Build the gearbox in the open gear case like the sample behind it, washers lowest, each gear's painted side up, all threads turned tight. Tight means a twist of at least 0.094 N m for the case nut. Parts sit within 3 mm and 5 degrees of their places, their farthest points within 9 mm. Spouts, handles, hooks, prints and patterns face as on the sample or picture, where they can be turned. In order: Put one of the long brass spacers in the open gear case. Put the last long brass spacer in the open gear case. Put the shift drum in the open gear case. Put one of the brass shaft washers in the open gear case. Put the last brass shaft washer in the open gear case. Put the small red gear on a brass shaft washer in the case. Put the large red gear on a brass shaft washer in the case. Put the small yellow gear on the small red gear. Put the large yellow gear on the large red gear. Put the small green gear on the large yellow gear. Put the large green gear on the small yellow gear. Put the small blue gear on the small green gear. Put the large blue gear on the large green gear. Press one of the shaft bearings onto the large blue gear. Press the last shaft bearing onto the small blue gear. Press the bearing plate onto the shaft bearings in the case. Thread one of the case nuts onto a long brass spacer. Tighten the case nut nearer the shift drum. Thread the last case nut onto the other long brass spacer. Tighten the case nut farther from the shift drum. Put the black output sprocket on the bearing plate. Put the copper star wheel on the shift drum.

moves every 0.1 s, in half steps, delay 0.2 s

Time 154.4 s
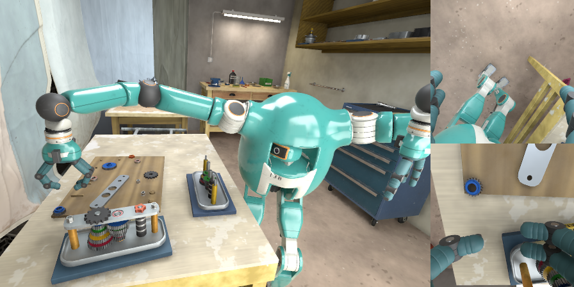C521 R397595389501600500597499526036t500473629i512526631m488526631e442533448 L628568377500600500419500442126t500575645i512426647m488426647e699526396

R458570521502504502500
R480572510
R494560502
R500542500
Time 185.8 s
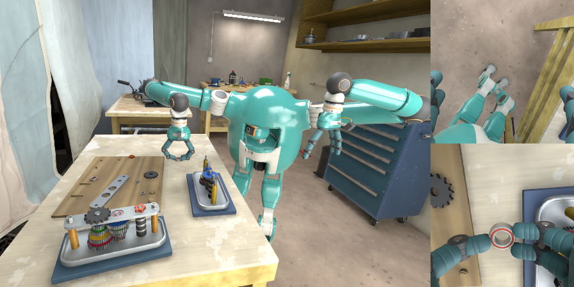C521 R475597452499600500598500519019t500480629i512518631m488516630e430540512 L599568430500600500410500457126t500575645i512426647m488426647e672527436

R587476448
R583478448498498498500e544506409
R575486454e546502421
R563496461e544500435
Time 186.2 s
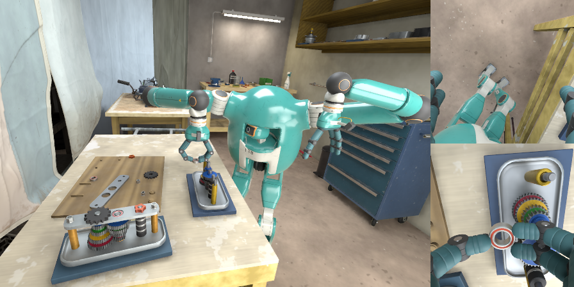C521 R493592441500600500598500520019t500480629i512518631m488516630e438543490 L599568430500600500410500457126t500575645i512426647m488426647e672527436

R543510473e531506457
R522518485
R508516494
hold
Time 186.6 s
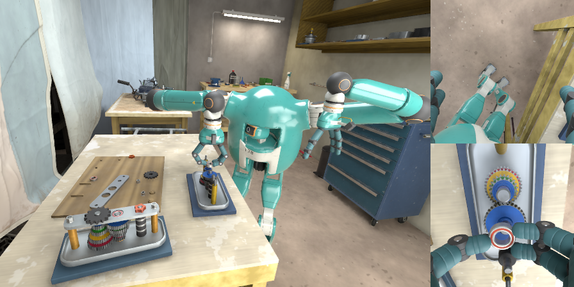C521 R503594434500600500598500520019t500480629i512518631m488516630e444545480 L599569430500600500410500457126t500575645i512426647m488426647e672527436

hold
hold
R500502502
R500506502
R500508500
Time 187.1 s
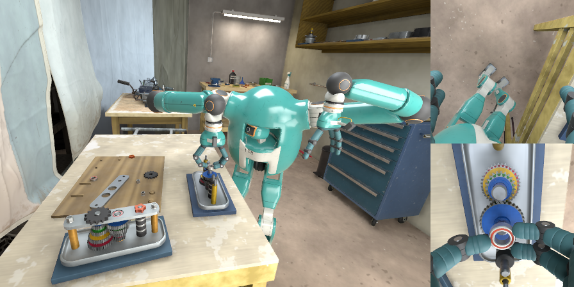C521 R503595434500600500598500520019t500480629i512518631m488516630e444545480 L599568430500600500410500457126t500575645i512426647m488426647e672527436

R500508500
R500508500
R500508500
R500508500
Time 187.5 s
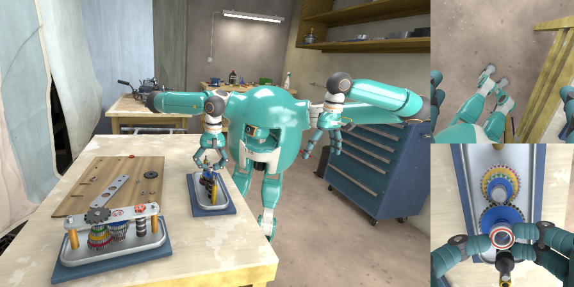C521 R503596434500600500598500520019t500480629i512518631m488516630e444546480 L599568430500600500410500457126t500575645i512426647m488426647e672527436

R500508500
R500510500i500490496m500492497
R500500500t500511495i500489495m500491496
Rt500512494
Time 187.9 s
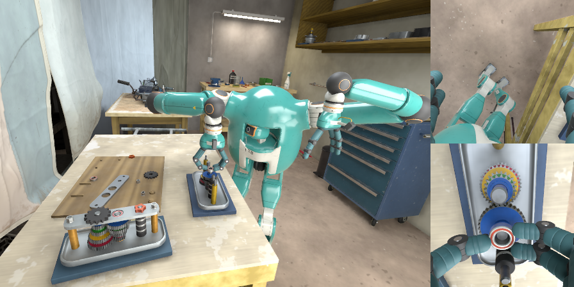C521 R503597434500600499598500520019t500480629i512518631m488515630e444546480 L599568430500600500410500457126t500575645i512426647m488426647e672527436

hold
hold
hold
hold
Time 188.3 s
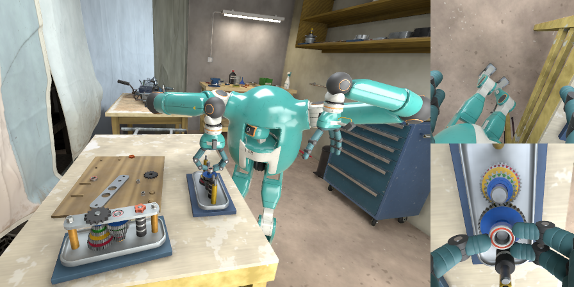C521 R503597434500600500598500520019t500480629i512518631m488515631e444546480 L599568430500600500410500457126t500575645i512426647m488426647e672527436

Rt500508496i500492496m500494497
Rt500502499i500497499m500498499
Rt500499500i500501500m500501500
Rt500497500i500503500m500503500
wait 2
R500498500t500501500m500503500
R500490502t500501500
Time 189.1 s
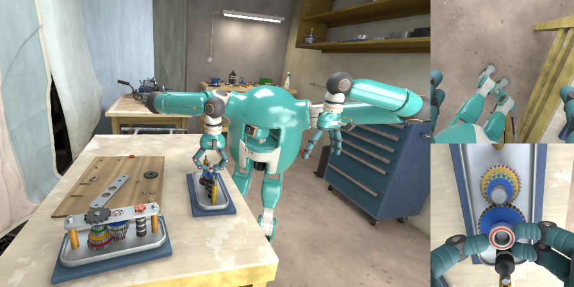C521 R503597434500600500598500520024t500478629i512520631m488518631e444546480 L599568430500600500410500457126t500575645i512426647m488426647e672527436

R500482502
R500486502
Ri500499500
hold
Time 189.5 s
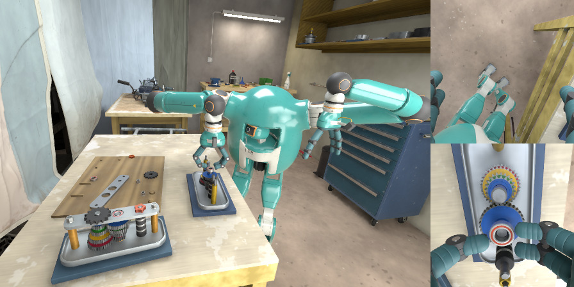C521 R503594435500600499598500520025t500478629i512521631m488520631e444545480 L599568430500600500410500457126t500575645i512426647m488426647e672527436

hold
Rt500505500i500495500m500495500
Ri500494500
Rm500495500
Rt500503500i500497500m500496500
Rt500503500
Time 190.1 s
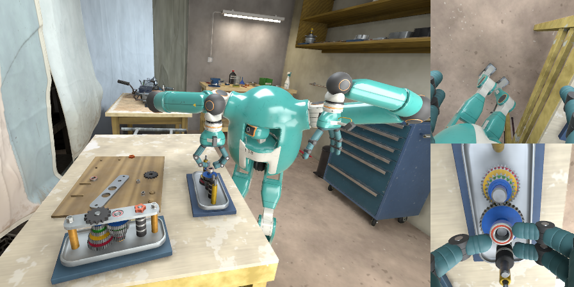C521 R503594435500600500598500520016t500483629i512516631m488516631e444545480 L599568430500600500410500457126t500575645i512426647m488426647e672527436

Rt500500499i500498499m500499499
Rt500503498i500495498m500496498
Rt500501499i500498499m500499499
Rt500503499i500497499m500497499
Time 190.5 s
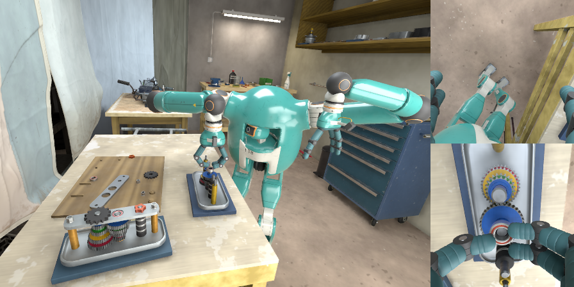C521 R503594435500600500598500520010t500485629i512512630m488513630e444545480 L599568430500600500410500457126t500575645i512426647m488426647e672527436

R500504500t500500501i500502501m500501501
R500510500
R500512500m500502501
R500510500
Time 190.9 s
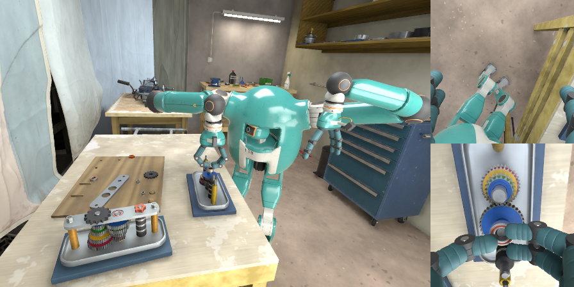C521 R503595435500600500598500520008t500486629i512512630m488512630e444546480 L599568430500600500410500457126t500575645i512426647m488426647e672527436

R500512500
R498516500t500499501i500501501m500501501
R498518500
R498520500t500499502i500502502m500502502
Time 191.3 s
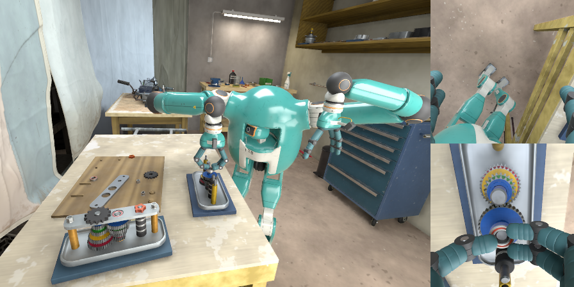C521 R503596435500600499598500520008t500487628i512512630m488512629e444546480 L599568430500600500410500457126t500575645i512426647m488426647e672527436

R500522500
R500526502
R498528502t500498503i500503502m500503503
R498526502
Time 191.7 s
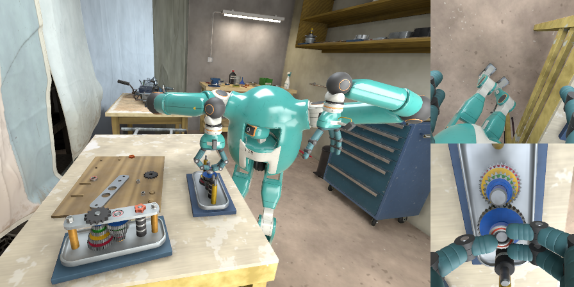C521 R503598434500600499598500520008t500487628i512512629m488512629e444547480 L599568430500600500410500457126t500575645i512426647m488426647e672527436

R498526502i500503503
R498526502504500500500t500498504
Ri500503504m500503504
Rt500497505i500504504m500504504
R498524502
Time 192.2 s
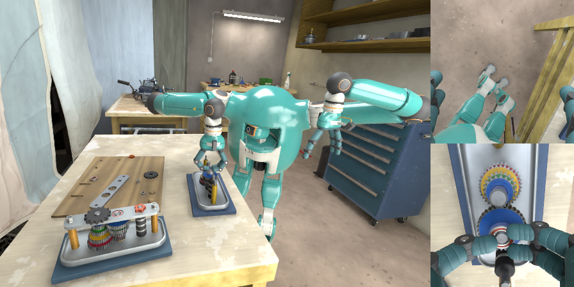C521 R503598434500600499598500520008t500487628i512512629m488512629e444547480 L599568430500600500410500457126t500575645i512426647m488426647e672527436

R498514502i500504505
R500502502m500504504
R500492502t500496505m500504504
R500484502i500504503
Ri500501501m500501500
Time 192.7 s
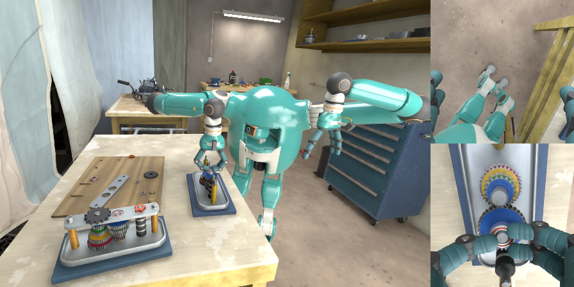C521 R503597435500600500598500520010t500486631i512513632m488514632e444547480 L599569430500600500410500457126t500575645i512426647m488426647e672527436

R500494500t500501498i500498498m500498498
Rt500502496i500497497m500497497
hold
R496498500t500496498i500503499m500503499
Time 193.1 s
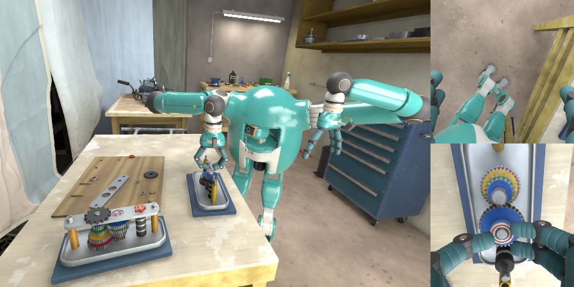C521 R503595435500600500598500520013t500484632i512515633m488515632e444546480 L599568430500600500410500457126t500575645i512426647m488426647e672527436

R484490502t500490500i500509500m500509500
R464486503t500491500i500509500m500509500
R440496505
R420510506
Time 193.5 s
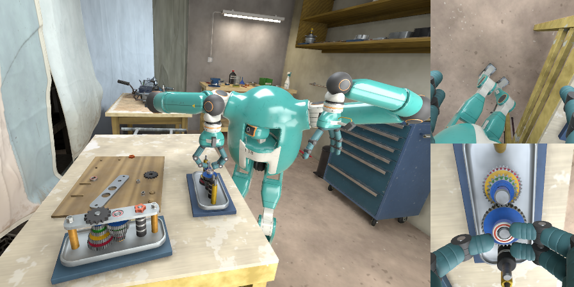C521 R499593435500600500598500520025t500478630i512520631m488520631e442545482 L599568430500600500410500457126t500575645i512426647m488426647e672527436

R404518508e465494563
R398520508e464494569
R396522508e470496565
R394524510500502502500e474492565
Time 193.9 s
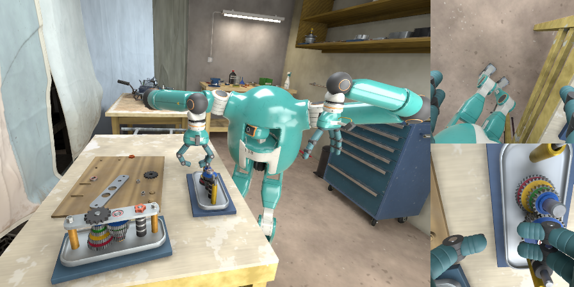C521 R483596436500600500598500520030t500476630i512523631m488523631e435544496 L599568430500600500410500457126t500575645i512426647m488426647e672527436

R392522508
R394522508
R396526510
R396524508
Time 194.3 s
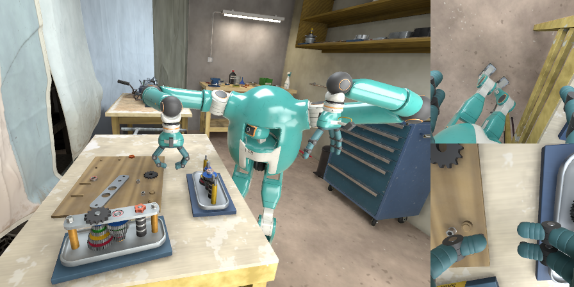C521 R460601439500600500598500519030t500475630i512523631m488523631e430543508 L599568430500600500410500457126t500575645i512426647m488426647e672527436

R396522508
R396522508
R394522510
R394522510
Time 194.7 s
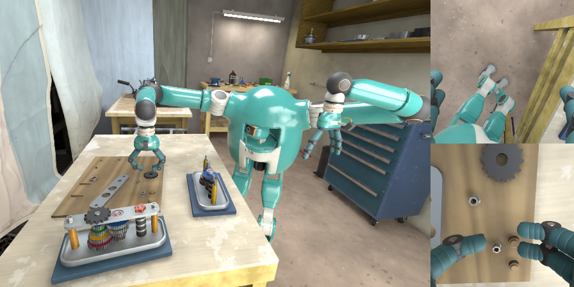C521 R437606441500600500598500519030t500475630i512523631m488523631e429543515 L599568430500600500410500457126t500575645i512426647m488426647e672527436

R394522508
R396524508e500508490
R398524508
R400522508
